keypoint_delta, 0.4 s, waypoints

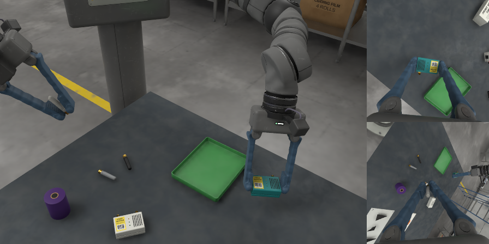R -230 427 541, 58 81 5, 80 -58 19, 8. L 177 576 482, -7 92 -38, -100 -6 5, 59. Camera 653, 0 65 76, 100 -1 0

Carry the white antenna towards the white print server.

R462504488510493512497501506 L497548498521504501494496495
